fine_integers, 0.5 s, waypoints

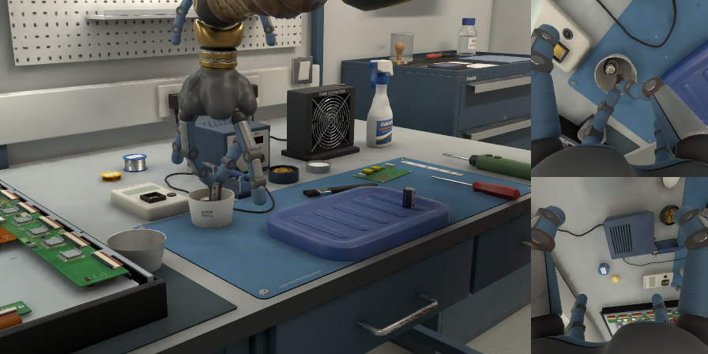R 746 -360 1090, 0 0 -100, 17 99 0, 195, tips 0 -110 179, 109 0 179, 0 109 179, -109 0 179. L 706 42 889, 6 -6 -100, -71 -70 0, 2, tips 0 12 178, 116 0 177, 1 -10 178, -115 0 177. Camera 544 1024 1168, 8 -96 -27, -100 -8 -1
74626,-35996,109019,-2669,-31259,46,19540,0,-10957,17893,10937,2,17900,0,10938,17899,-10939,2,17899,70563,4191,88938,28671,-11998,1254,241,0,1163,17825,11620,3,17685,116,-1038,17788,-11506,4,17666

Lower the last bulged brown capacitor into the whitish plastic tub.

74634,-35989,109009,-2667,-31258,42,19540,0,-10955,17894,10935,2,17900,0,10936,17900,-10935,2,17900,70549,4231,85933,28682,-11989,1278,0,0,363,17415,11609,3,17693,7,104,17087,-11516,4,17658
